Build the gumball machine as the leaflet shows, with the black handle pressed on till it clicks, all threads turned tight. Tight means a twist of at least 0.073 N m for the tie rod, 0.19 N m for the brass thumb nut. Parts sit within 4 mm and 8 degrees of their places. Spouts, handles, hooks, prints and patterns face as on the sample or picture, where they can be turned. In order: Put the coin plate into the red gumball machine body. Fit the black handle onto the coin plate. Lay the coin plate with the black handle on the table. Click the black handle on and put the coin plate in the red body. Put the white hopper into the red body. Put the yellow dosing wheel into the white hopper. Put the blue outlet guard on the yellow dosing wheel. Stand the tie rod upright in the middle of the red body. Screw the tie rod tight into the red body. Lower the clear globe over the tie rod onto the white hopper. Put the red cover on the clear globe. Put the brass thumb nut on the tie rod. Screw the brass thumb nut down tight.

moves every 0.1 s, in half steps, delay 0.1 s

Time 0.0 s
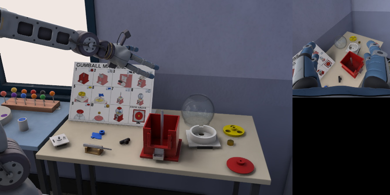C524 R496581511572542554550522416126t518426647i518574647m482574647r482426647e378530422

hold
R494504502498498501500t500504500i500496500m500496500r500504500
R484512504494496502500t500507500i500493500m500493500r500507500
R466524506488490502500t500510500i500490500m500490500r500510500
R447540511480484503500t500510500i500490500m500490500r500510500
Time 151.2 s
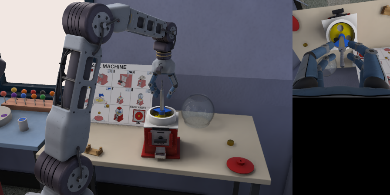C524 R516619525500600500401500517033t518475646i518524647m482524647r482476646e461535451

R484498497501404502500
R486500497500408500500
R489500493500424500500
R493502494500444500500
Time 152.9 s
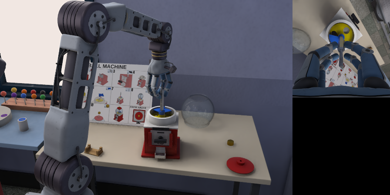C524 R512619524500600500419500441011t518486645i518513646m482508644r482492644e459534450

R515500505500598500500t500521489i500469482m500477486r500523486
R517500504500608500500t500523488i500466479m500475484r500525484
R517498500500610500500t500524487i500464477m500473482r500527482
R518498497499612498500t500526485i500462475m500471480r500530480
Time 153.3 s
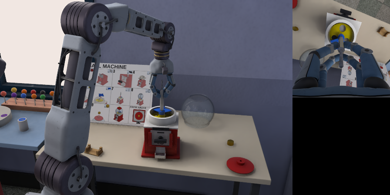C524 R514619525500600500400500495009t518488645i518512645m482505642r482495642e460535451

R517498494499612498500t500524487i500463477m500472482r500528482
R514498491499612498500t500523488i500465478m500473483r500527483
R512498487500612500500t500522488i500466479m500474484r500525484
R510498486500612500500t500522489i500467481m500475485r500525485
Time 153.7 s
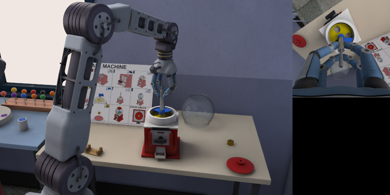C524 R518619523500600500433500574008t519488645i518512645m482505643r482495642e461535451

R507500485500612500500t500521489i500468481m500476485r500524485
R504498483499612498500m500477486r500523487
R500498483500612500500t499520490i500469483
R498500484500610500500m500478487r500522487
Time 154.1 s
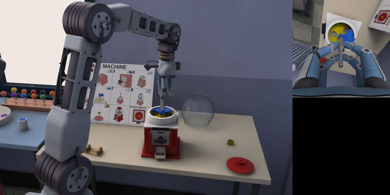C524 R519619520500600500505500600008t519488645i518512645m482505643r482495643e461534449

R494500483500610500500t499518492i500473486m500481490r500519490
R491500486500612500500t500518491i500472485m500480489r500520489
R489500487500612500500t500519491i500471484m500479488r500521488
R486500490500612500500i500472485m500480489r500520489
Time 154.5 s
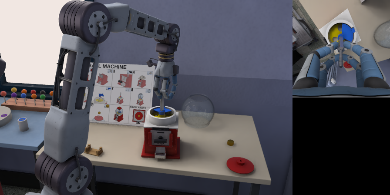C524 R518619517500600500574500568008t518487645i518512646m482505643r482495643e459533446

R485500493500612500500t500516493i500476488m500483491r500516491
R483500496500612500500t500517492i500474486m500482490r500518490
R483500500500612500500i500475487
R484500504498612501500m500483491r500517491
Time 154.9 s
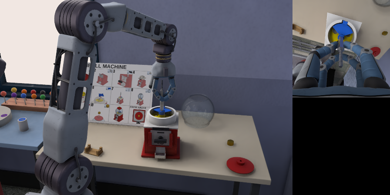C524 R514619516500600500600500496009t519487646i518512646m482505643r482495643e457533444

R485500506500612500500t499516492i501476488
R486500509500612500500
R487500511500612500500
R490500514500612500500t500514494i501479490m500486493r500514493
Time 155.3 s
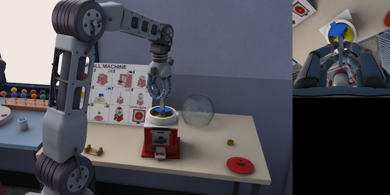C524 R512619517500600500575500434009t518487646i518512646m482505643r482495643e456533444

R493500515499612498500t500516493i501476488m500483491r500516491
R496500517500612500500i501476488
R500500517500608500500i501476488
R503500514500590500500i501477489m500484492r500516492
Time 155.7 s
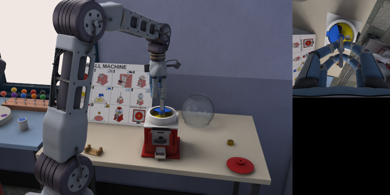C524 R510619521500600500496500400009t518487646i518512646m482505643r482495643e457533447

R503500509500566500500
R502500506500536500500t500514493i501478489m500486492r500514492
R501500502500514500500t500509497i501485494m500493497r500507497
Rt500505499i501492497m500499500r500501500
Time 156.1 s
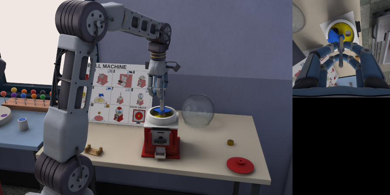C524 R510619522500600500458500409009t518487646i518512646m482505643r482495643e457534448

Rt500505498
Rt500504498i501493497
Rt500502499i500497499m500499499r500501499
R500500500500498500500t500500499i500499500
R500500500500496500500t500499500i500501500m500500499r500500499
R500500500500492500500m500501500r500499500
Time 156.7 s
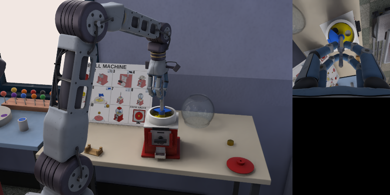C524 R510619522500600500458500409012t518486646i518514647m482507644r482493644e457533448

R499500496500476500500t500499500
R497500493500454500500t500497500i500502499m500503500r500497500
R498500488500424500500i500504499m500503500r500497500
R501502485500402500500i500504500m500504500r500496500
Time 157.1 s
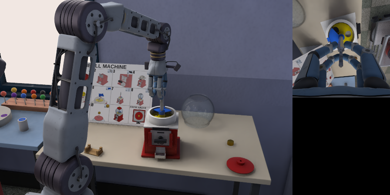C524 R510619521500600500480500402016t518483646i518515646m482509644r482491644e456533447

R502500482500392500500m500507502r500494502
R504500483500388500500t500499500m500507502r500493502
R508498486500388500500m500506502r500494502
R510500488500388500500m500504501r500496501
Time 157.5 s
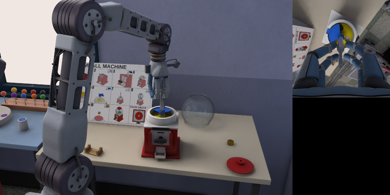C524 R511619518500600500553500415021t518482646i518518646m482515646r482485645e456533445

R513500489498388501500
R516500492498388501500r500498501
R518502496500388500500
R516500498501388502500
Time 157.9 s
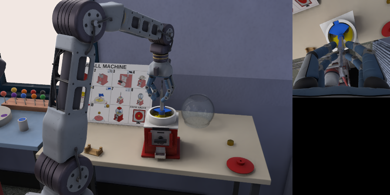C524 R514619516500600500597500477021t518481646i518518646m482518646r482482646e457533445

R516500503501388502500
R517500506500388500500
R515500507500388500500
R512500510500388500500
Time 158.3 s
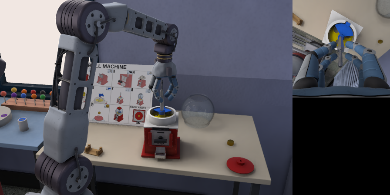C524 R517619517500600500585500553021t518481646i518518646m482518646r482481647e459534446

R511500513500388500500
R508500516500388500500
R504500518500388500500
R500500517500388500500
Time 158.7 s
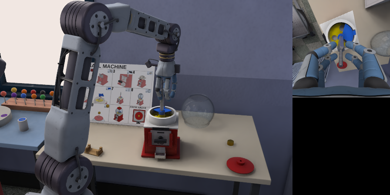C524 R519619519500600500532500595021t518481646i518518646m482518646r482481647e460534448

R497500516500388500500
R496500517500388500500
R493500515500388500500
R489500515500388500500
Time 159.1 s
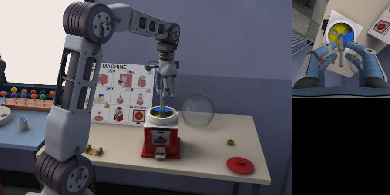C524 R519619522500600500456500590021t518481646i518518646m482518646r482481647e461535450

R487500511501388502500
R486500507501388502500
R484500504500388500500
R481500501500388500500
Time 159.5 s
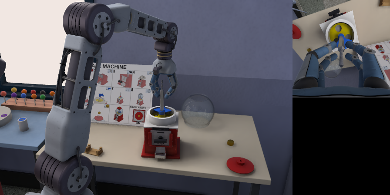C524 R516619525500600500403500522021t518481646i518518646m482518646r482481647e460535451

R482500498500388500500
R483500496500392500500
R487500494500410500500
R492500495500434500500
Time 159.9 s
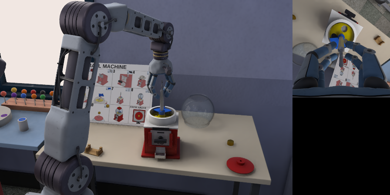C524 R513619525500600500410500456021t518481646i518518646m482518646r482481647e459534450

R497500497500464500500
hold
hold
hold
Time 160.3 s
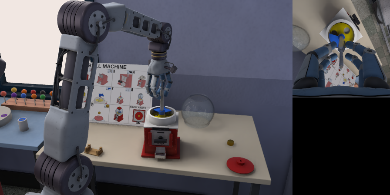C524 R511619524500600500428500431021t518481646i518518646m482518646r482481647e458534449

Rt500502501i500497501m500498501r500504500
R500500500500502500500t500504501i500496501m500496501r500505500
R500500500500504500500i500495500r500506500
R500500500500504500500t500502499i500497499m500498499r500502499
R502500499500504500500t500509497i500486495m500487495r500513495
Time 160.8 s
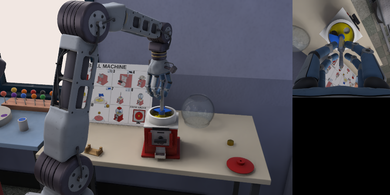C524 R511619524500600500427500432015t518485647i518516647m482515647r482485647e458534449

R502500499500506500500t500516493i500477490m500478490r500522490
R503500503500524500500t500522489i500468483m500471484r500529484
R506498504500546500500r500522487
R511498507500576500500t500515493i500477488m500485492r500514492
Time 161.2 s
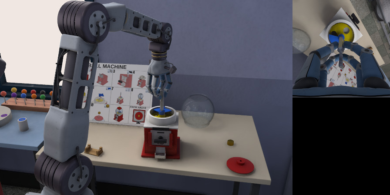C524 R512619524500600500419500441009t518488646i518512646m482506643r482495643e459534450

R515498505500596500500t500514494i500478489m500486493r500513493
R517498504500608500500t500512494i500480490m500488494r500511494
R517498500499612498500t500511495i500482491m500489495r500510495
R518498497499612498500i500483492m500491495r500509495
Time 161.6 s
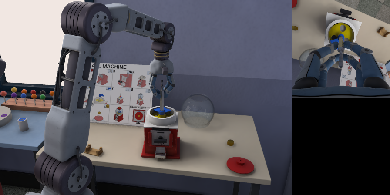C524 R515619525500600500400500505009t518487646i518512646m482506643r482495643e460535451

R517500494500612500500t501510496m500491496r500509496
R515500490500610500500i500484493r500508496
R513498489500610500500m500491496
R510498486500612500500m500492496
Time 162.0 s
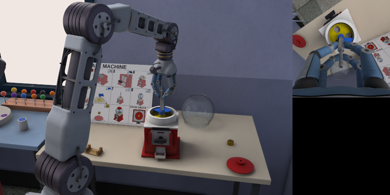C524 R518619523500600500432500574009t518487646i518513646m482506643r482495643e461535451

R507500485500612500500t500509496r500508497
R504500483499612498500i500485493m500493497r500507497
R500498483499612498500
R497500482500612500500i500486494
